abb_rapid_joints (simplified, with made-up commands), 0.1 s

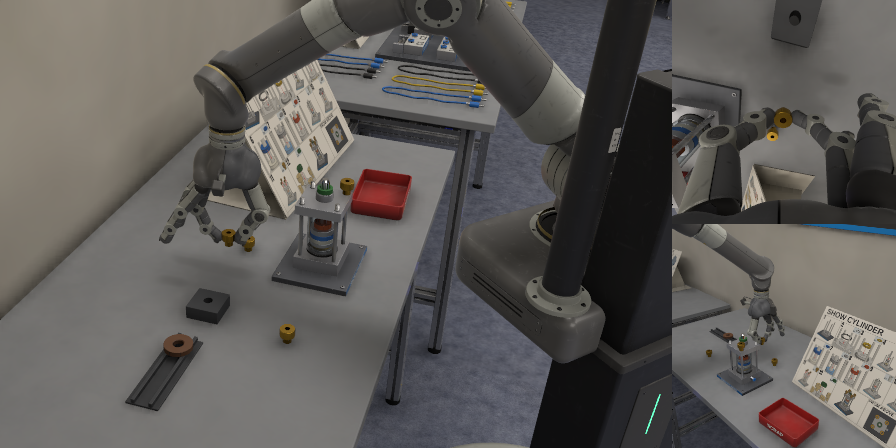R joints -72 39 -32 95 8 62 -40, 442 440 88, 0 0 -100, 59 81 1, 19, tips 0 -23 176, 30 103 173, 0 19 178, -30 97 175. Torso joints 705. Base. Camera -653 909 824, 72 -46 -51, -51 -86 6
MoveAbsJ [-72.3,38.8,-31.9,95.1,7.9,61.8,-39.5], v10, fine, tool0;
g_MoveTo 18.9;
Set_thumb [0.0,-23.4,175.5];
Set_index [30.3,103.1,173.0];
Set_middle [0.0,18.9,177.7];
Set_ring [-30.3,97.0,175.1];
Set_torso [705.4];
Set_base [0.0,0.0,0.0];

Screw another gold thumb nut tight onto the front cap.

MoveAbsJ [-73.6,32.9,-33.6,95.9,2.4,67.4,-39.5], v400, fine, tool0;
g_MoveTo 4.1;
Set_thumb [0.0,-14.0,172.6];
Set_index [30.3,101.6,173.7];
Set_middle [0.0,5.0,172.6];
Set_ring [-30.3,94.8,176.0];
Set_base [-0.1,0.0,0.0];
